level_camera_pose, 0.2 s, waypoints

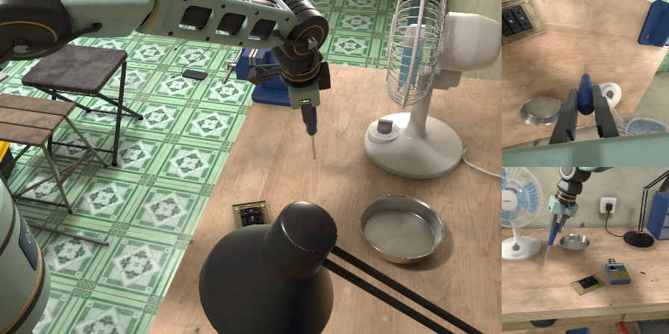R 72 585 743, 12 95 29, -4 -28 96, 19. Camera 775, -4 69 72, 100 5 0
R518646436512595529496472596019

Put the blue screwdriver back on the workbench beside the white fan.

R523647441515593533555464576000
